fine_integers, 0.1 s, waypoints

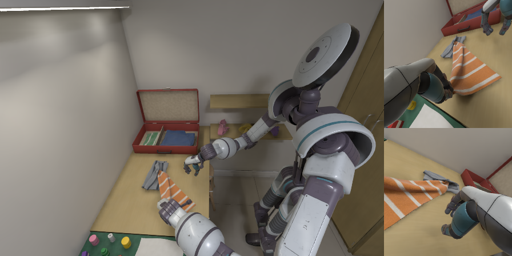R 569 -112 101, 1 0 -100, 91 -42 1, 34, tips 21 31 153, 30 85 155, 6 86 155. L 667 207 105, -5 -5 -100, -72 70 0, 0, tips 21 -49 153, 31 -60 154, 6 -63 154. Base. Camera 441 740 1056, 10 -82 -56, -99 -9 -6
56859,-11235,10054,26351,16942,83,3355,2118,3116,15325,2997,8473,15461,606,8550,15456,66697,20657,10496,11944,-28328,415,0,2091,-4943,15317,3052,-5989,15391,611,-6259,15380,0,0,0

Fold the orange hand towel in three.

56838,595,9060,26568,16037,382,3471,2117,3128,15325,3005,8549,15471,609,8550,15451,66706,20735,9666,11047,-28148,714,0,2435,-7711,14144,2816,-4355,14653,663,-5466,14986,30,5,-1
